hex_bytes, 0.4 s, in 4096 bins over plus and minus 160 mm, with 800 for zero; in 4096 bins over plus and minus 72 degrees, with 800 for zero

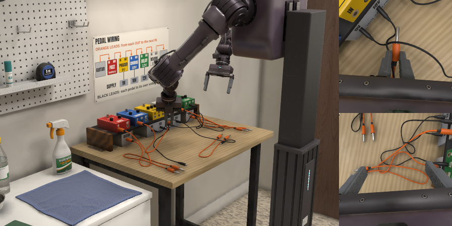R 232 555 2284, -21 88 -42, -89 0 46, 110. L 1 656 2073, 1 95 30, 100 0 -4, 13. Base. Camera 741, 0 28 96, 100 -1 0

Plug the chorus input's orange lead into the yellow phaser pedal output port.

7F380680180080080000DAAE8EA78E9447FF407FFF800800800
